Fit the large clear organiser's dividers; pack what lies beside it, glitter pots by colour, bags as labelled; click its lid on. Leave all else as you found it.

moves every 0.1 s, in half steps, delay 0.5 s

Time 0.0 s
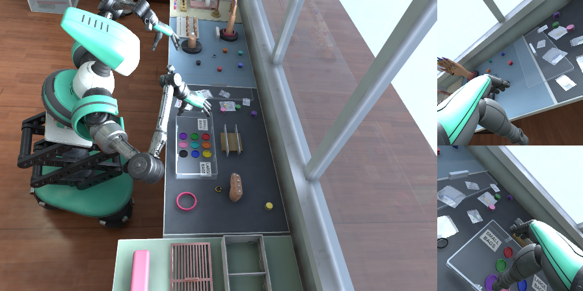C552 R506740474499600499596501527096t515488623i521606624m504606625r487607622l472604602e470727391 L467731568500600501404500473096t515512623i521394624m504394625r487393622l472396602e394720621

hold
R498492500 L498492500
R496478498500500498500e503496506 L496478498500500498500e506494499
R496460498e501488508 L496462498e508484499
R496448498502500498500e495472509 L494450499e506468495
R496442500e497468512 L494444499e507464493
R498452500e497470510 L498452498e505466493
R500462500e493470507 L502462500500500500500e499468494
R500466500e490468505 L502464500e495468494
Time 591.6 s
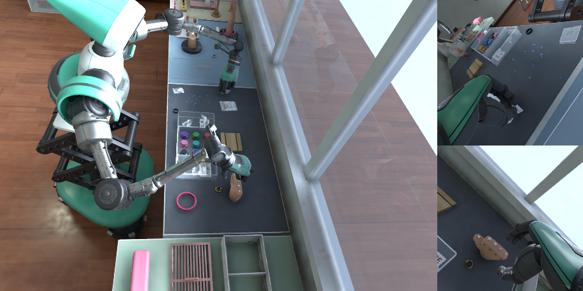C552 R545728391499600501597501526054t515512624i524581625m507581625r490540566l479539560e452718360 L543761542501600500534500594000t515460623i523445625m506447624r490458559l479459553e475705583

L500500500i501499500r500501502l501501502
hold
Lm500500501r500501502l500500502
hold
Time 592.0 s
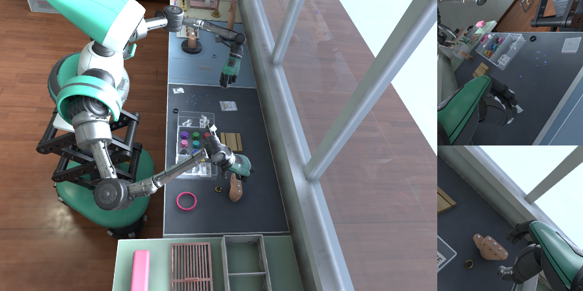C552 R545728391499600501597501526054t515512624i524581625m507581625r490540566l479539560e452718360 L543752542501600500534500594000t515460624i523445625m506448625r490458560l478459554e474701583

Lt500499500i499501500r500500501
L495492488500498500500m500501499r500499500l501500500
L489482473500494500500m500500499
L479478446500490500500
L468482419500484500500t500501500i501499500
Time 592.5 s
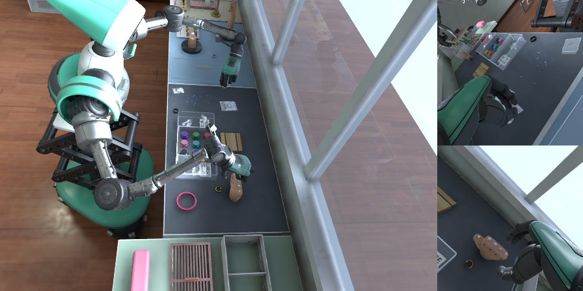C552 R545728391499600501597501526054t515512624i524581625m507581625r490540566l479539560e452718360 L543752542501600500534500594000t515461624i524444625m506448625r490460562l479460557e475701583

L463490403500482500500r500500501e489492511
L461494401500482500500l500500501e496490504
L460496399500480500500t500499500e500494500
L460500399500480500500t500498500i499501500m500501500e507498493
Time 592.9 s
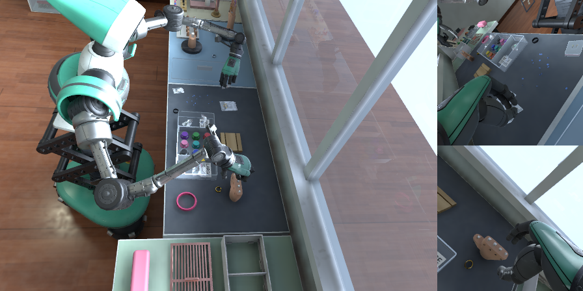C552 R545728391499600501597501526054t515512624i524581625m507581625r490540566l479539560e452718360 L542751539501600500532500595000t515461624i523445625m506448625r490459563l479460557e474701584

L460504399498482500500t500497500r500500499l500500499e513498489
L462506399498482500500r500500498l500500498
L463508401500482498500t500499500
L463514407500482498500
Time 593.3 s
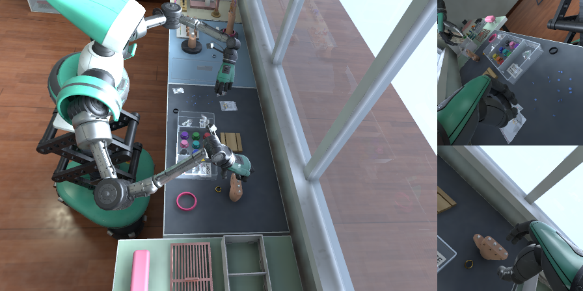C552 R545728391499600501597501526054t515512624i524581625m507581625r490540566l479539560e452718360 L534748520501600501520499598000t515462624i524445625m506448624r490459563l479460557e472699586

L474530434498486500500i501500500r500500501
L487548469498492500500t499500500l500500501e509512487
L495552492e502512496
L498546500t499501500r500500501l500500502
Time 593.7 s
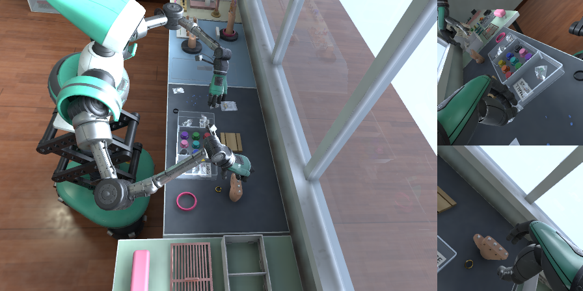C552 R545728391499600501597501526054t515512624i524581625m507581625r490540566l479539560e452718360 L525750496501600501504499600000t515460624i523445625m506448625r490459562l479460556e476699582

L500530502r500500501
L500510500
L500500500r500500501
hold
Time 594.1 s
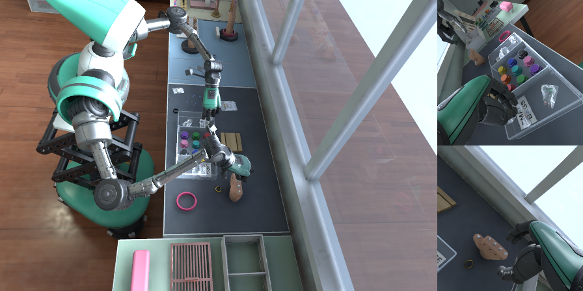C552 R545728391499600501597501526054t515512624i524581625m507581625r490540566l479539560e452718360 L521756484501600501496499600000t516460624i524445625m506448625r490459563l478460556e479700579

hold
hold
Ll501501501
Li500499500m500499500
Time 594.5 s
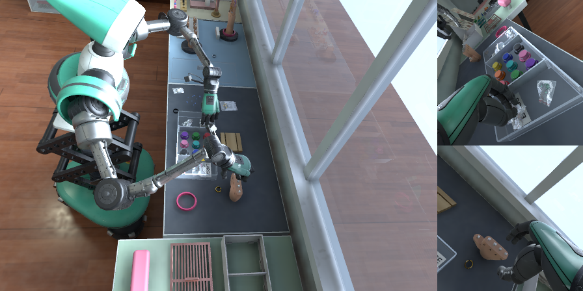C552 R545728391499600501597501526054t515512624i524581625m507581625r490540566l479539560e452718360 L521762484502600501496499600000t515461624i524445625m506448625r490459564l478460558e479702578

L500498500t500504500i500496501m501495501r500501501
Lt500509500i500491501m501489501
L500498500t500511500i500490500m500487500r500500501l500500501
Li500492500m500490500
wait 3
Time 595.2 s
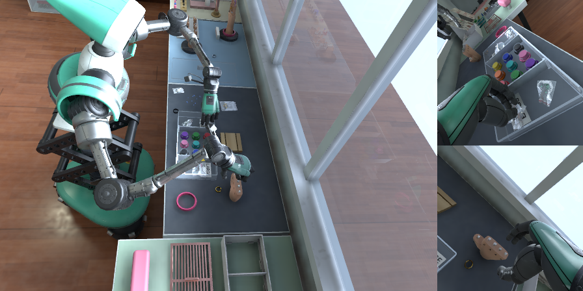C552 R545728391499600501597501526054t515512624i524581625m507581625r490540566l479539560e452718360 L521762484502600501496499600003t515463624i524443625m506446625r490460565l479461559e479702578

hold
hold
hold
hold
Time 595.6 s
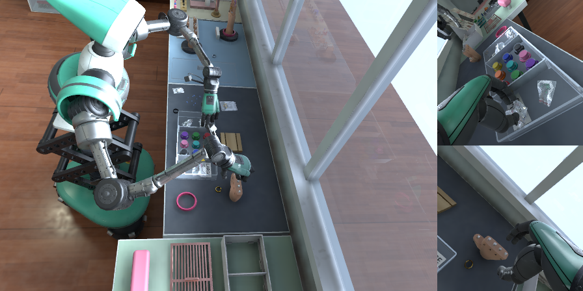C552 R545728391499600501597501526054t515512624i524581625m507581625r490540566l479539560e452718360 L521762484502600501496499600023t515472624i524434626m506434625r490460566l479461560e479702578

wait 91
L498482500
L496464504
L486452523500496500500
L472452545500490500500
L462460568500488500500
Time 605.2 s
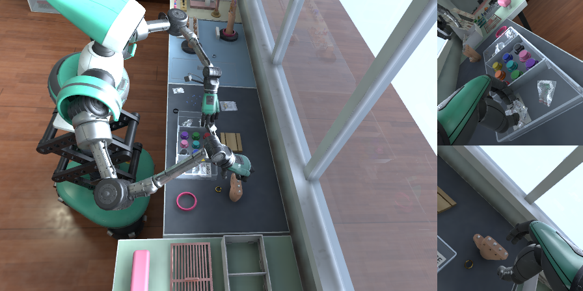C552 R545728391499600501597501526054t515512624i524581625m507581625r490540566l479539560e452718360 L521762484502600501496499600024t515473624i524434626m507434625r490460566l479461560e479702578

L455472581500488502500
L452484587500488502500e414488564
L450490589500488500500e403486561
L450494589500488500500
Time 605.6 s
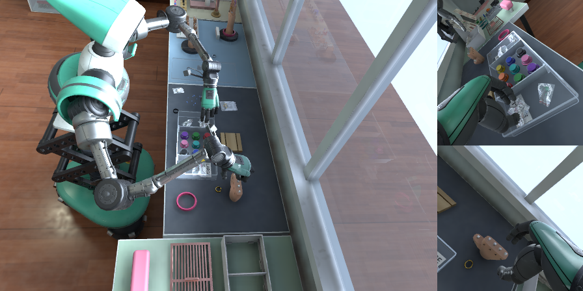C552 R545728391499600501597501526054t515512624i524581625m507581625r490540566l479539560e452718360 L518754489502600501492499600024t515473624i524434626m507434625r490460566l479461560e474699584

L448498589500488502500
L450500589500488502500
L450504591500488502500
L450510589500490502500
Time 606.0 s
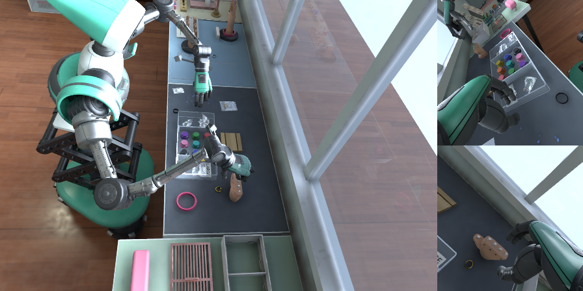C552 R545728391499600501597501526054t515512624i524581625m507581625r490540566l479539560e451718360 L509749504502600500484500599024t515473624i524434626m507434625r490460566l479461560e461697594

L455514581500490502500
L467520559500492502500
L481524534
L493516515502498500500
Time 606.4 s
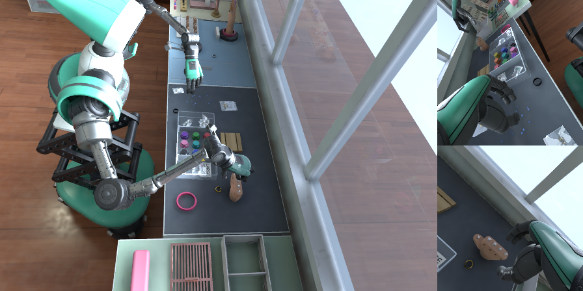C552 R545728391499600501597501526054t515512624i524581625m507581625r490540566l479539560e452718360 L499749523502600500475501597024t515473624i524434626m507434625r490460566l479461560e438696605

hold
hold
hold
Lt500505500i500495500m500495500
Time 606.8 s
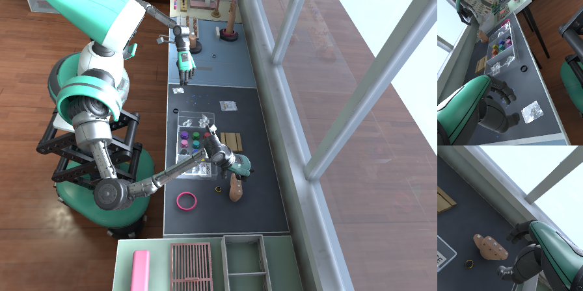C552 R545728391499600501597501526054t515512624i524581625m507581625r490540566l479539560e452718360 L490753538502600499469502595024t515473624i524434626m507434625r490460566l479461560e415695606

hold
hold
hold
hold
hold
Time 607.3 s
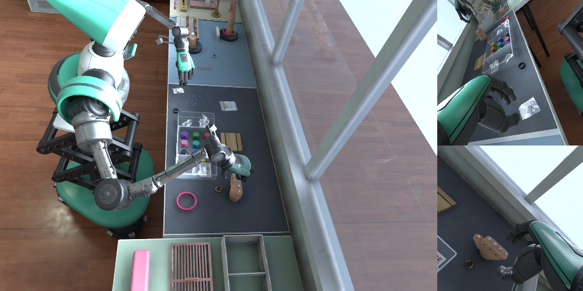C552 R545728391499600501597501526054t515512624i524581625m507581625r490540566l479539560e452718360 L490754539502600500468501595024t515473624i524434626m507434625r490460566l479461560e414695606

L500510500
L500528498
L498538496
L498540498
L500538500
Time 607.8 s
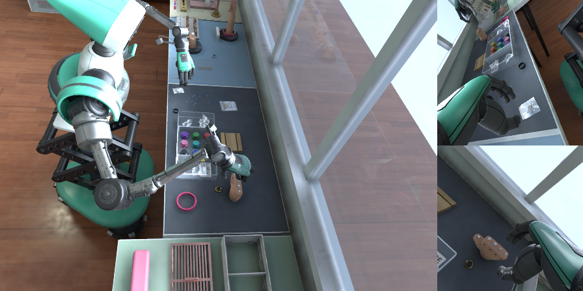C552 R545728391499600501597501526054t515512624i524581625m507581625r490540566l479539560e452718360 L490754539502600500468501595033t515477624i524429626m507429625r490460566l479461560e414695606

L500534500
L500524498
L498512500
L500502500500500500500
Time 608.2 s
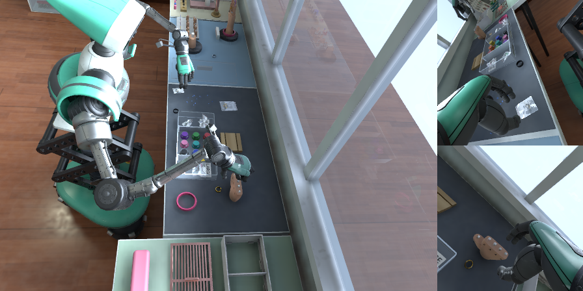C552 R545728391499600501597501526054t515512624i524581625m507581625r490540566l479539560e452718360 L490759538502600500468501595033t515478624i524429626m507429625r490460566l479461560e415695606

hold
hold
Lt500495500i500506500m500505500
hold
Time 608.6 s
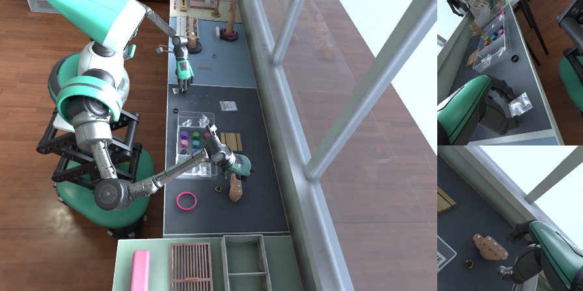C552 R545728391499600501597501526054t515512624i524581625m507581625r490540566l479539560e452718360 L490766538502600500468501595033t515478624i524429626m507429625r490460566l479461560e417696606

L502502502m500505500
Lt500496500i500506500m500505500
Lt500496500i500506500m500505500
L500502500t500496500i500506500m500505500
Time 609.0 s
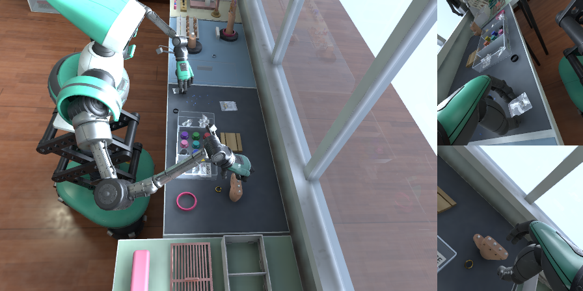C552 R545728391499600501597501526054t515512624i524581625m507581625r490540566l479539560e452718360 L490766538501600500468501595033t515478624i524429626m507429625r490460566l479461560e417696606

Lt500495500i499507499m500505500
Lt500496500i499507499m500505500
Lt500495500m500505500
Lt500495500i500502500
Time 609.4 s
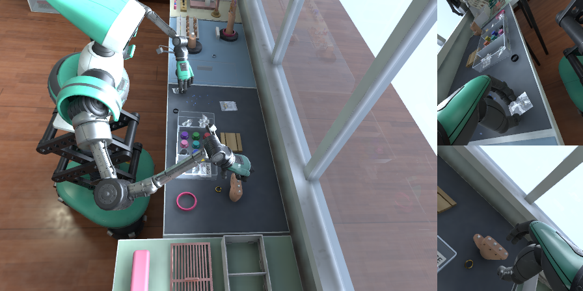C552 R545728391499600501597501526054t515512624i524581625m507581625r490540566l479539560e452718360 L490766538501600500468501595023t515474624i524436626m507436625r490460566l479461560e417696606

Lt500494500
Lt500493500
Lt500494498i500502499m500503499l500500499
Lt501492497i500504499m500505498r500500497l500500498
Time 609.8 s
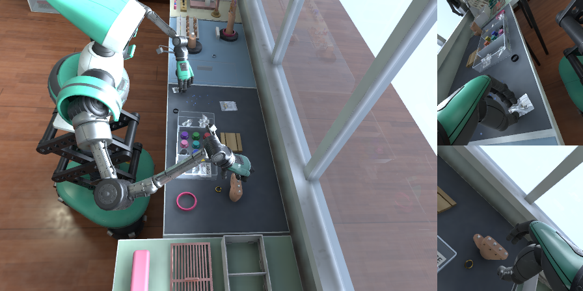C552 R545728391499600501597501526054t515512624i524581625m507581625r490540566l479539560e452718360 L490766538502600500468501595012t515470625i523443625m507442625r490460566l479461560e417696606

L500502500t501494498m500504499l501500497
L500498500
Lr500500497l501500497
hold
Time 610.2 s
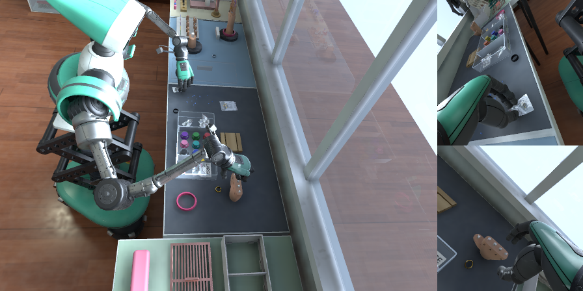C552 R545728391499600501597501526054t515512624i524581625m507581625r490540566l479539560e452718360 L490766539501600500468500595007t515466625i523444625m507445625r490460566l479461560e417696606

Lt500498500l500499498
Lt500499500r499499499
Li500501500r499499500l500499500
Lr500500501l500500501
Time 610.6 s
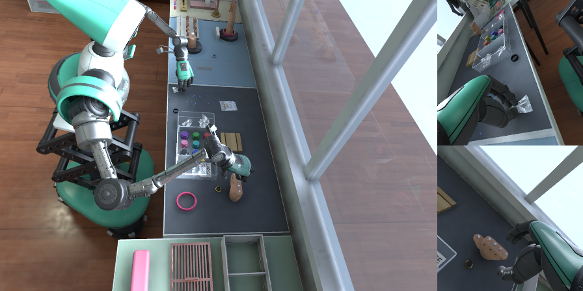C552 R545728391499600501597501526054t515512624i524581625m507581625r490540566l479539560e452718360 L490766538501600500468501595000t515462624i524447625m507448625r491460563l479461557e417696606

Lt500499500r500500502l500500502
L500492500m500501500
L500482500t499500500r500500502l500500502
L500468500
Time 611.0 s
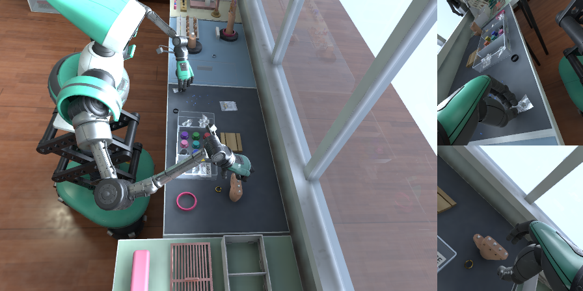C552 R545728391499600501597501526054t515512624i524581625m507581625r490540566l479539560e452718360 L490766538502600500468501595000t515462624i524447625m507448625r490459560l479460555e417696606

L498454500r500500502
L498450500t500499500
L500456500
L500470500l500500501
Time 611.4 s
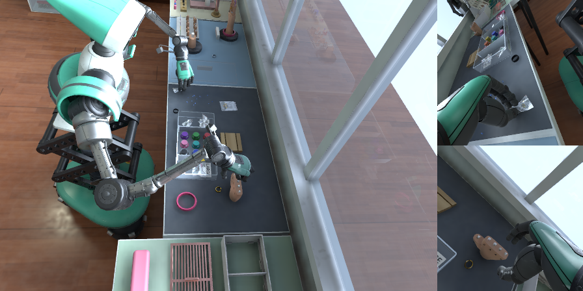C552 R545728391499600501597501526054t515512624i524581625m507581625r490540566l479539560e452718360 L490765538502600500468501595000t515463624i524447625m507448625r490459562l479460557e417696606

hold
hold
L500500500
hold
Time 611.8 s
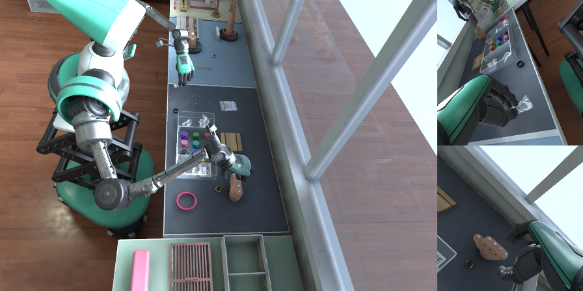C552 R545728391499600501597501526054t515512624i524581625m507581625r490540566l479539560e452718360 L490754539502600500468501595000t515463625i524448625m507448625r490459564l478460558e414695606

hold
hold
hold
L503488486500502500500
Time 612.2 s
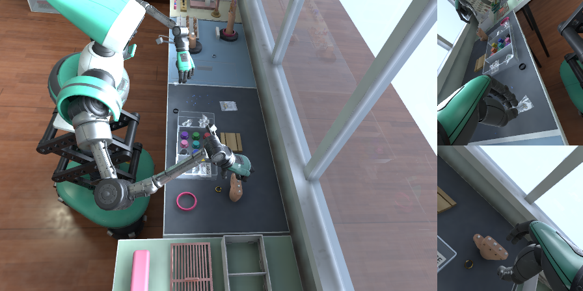C552 R545728391499600501597501526054t515512624i524581625m507581625r490540566l479539560e452718360 L490753539502600500468501595000t515463625i524448625m507448625r490459565l478460559e414695606

L507480469500506500500
L512480441500510500500
L518486416500512500500
L521492402500514500500
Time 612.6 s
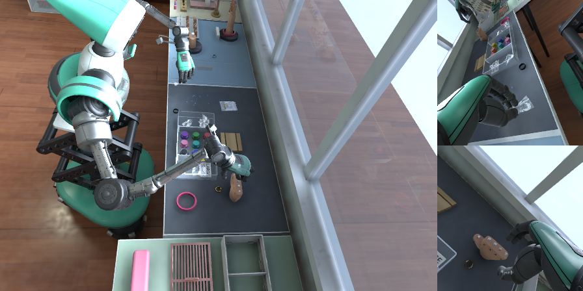C552 R545728391499600501597501526054t515512624i524581625m507581625r490540566l479539560e452718360 L490753538502600500468501595000t515463625i524448625m507448625r490459565l478460559e414695606

L521496400500514500500e613504481
L520498398500514500500e618498469
L521498400500512500500
L521504400500512500500
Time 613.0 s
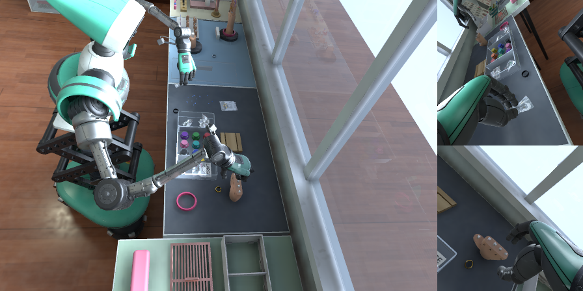C552 R545728391499600501597501526054t515512624i524581625m507581625r490540566l479539560e452718360 L492749529501600500473501596000t515463625i524448625m507448625r490459565l478460559e421695606

L521506400498514498500
L519512404498514498500
L516520414500512500500
L511534447500508500500e546510457
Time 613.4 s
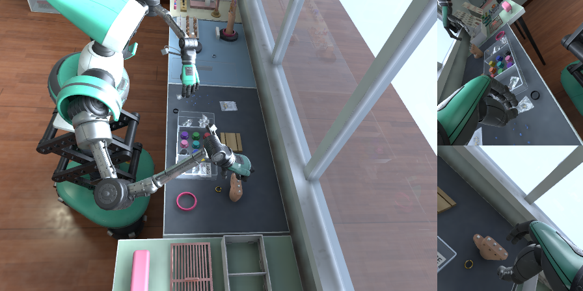C552 R545728391499600501597501526054t515512624i524581625m507581625r490540566l479539560e452718360 L496749508501600501483499599000t515463625i524448625m507448625r490459565l478460559e445696602

L504548480e516512482
L502550498
L500542502
L500524502
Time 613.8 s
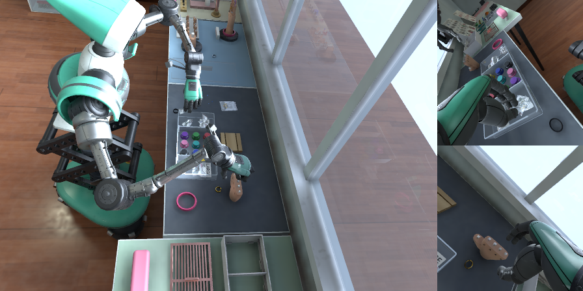C552 R545728391499600501597501526054t515512624i524581625m507581625r490540567l479539560e452718360 L501751487501600501493499600000t515463625i524448625m507448625r490459565l478460559e468698590

hold
hold
hold
hold
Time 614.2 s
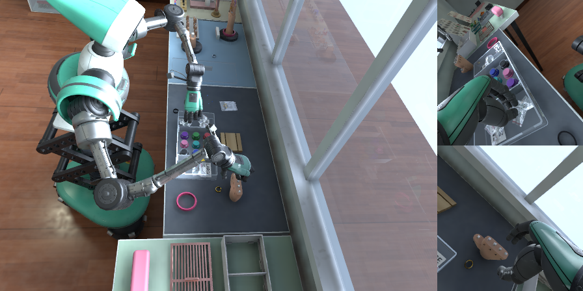C552 R545728391499600501597501526054t515512624i524581625m507581625r490540566l479539560e452718360 L502760483501600501496499600000t515463625i524448625m507448625r490459565l478460559e474700584

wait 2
L500498500t500501500i500498501m500497501r500501501
Lt500506500i500492501m500491501l501501501
Lt500509499i500487500m500487500
Lt500509500i500488500m500488500r500500501
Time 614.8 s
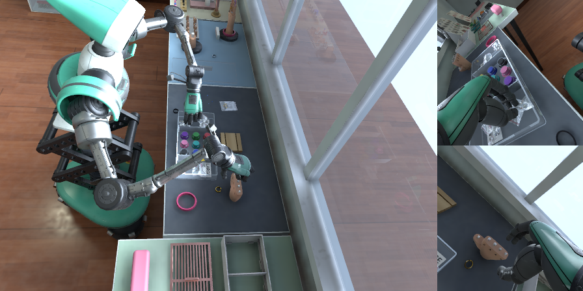C552 R545728391499600501597501526054t515512624i524581625m507581625r490540566l479539560e452718360 L502762483501600501496499600000t515463625i524448625m507448625r490459565l478460559e474702584

Li500493500
hold
hold
Lm499496501
hold
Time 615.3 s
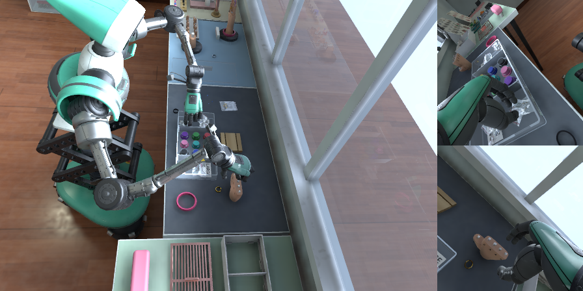C552 R545728391499600501597501526054t515512624i524581625m507581625r490540566l479539560e452718360 L502762483501600501496499600018t515470624i524436625m507437625r490460566l479461559e474702584

Lm499495501
hold
Lm500494501
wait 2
Lm501497500
hold
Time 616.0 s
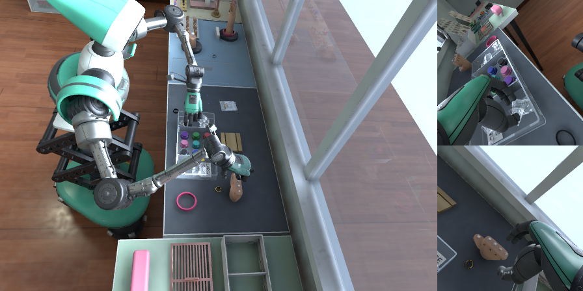C552 R545728391499600501597501526054t515512624i524581625m507581625r490540566l479539560e452718360 L502762483501600501496499600023t515473625i524434626m506436625r490460566l479461560e474702584

Lm501499500
hold
Lm500501500
hold
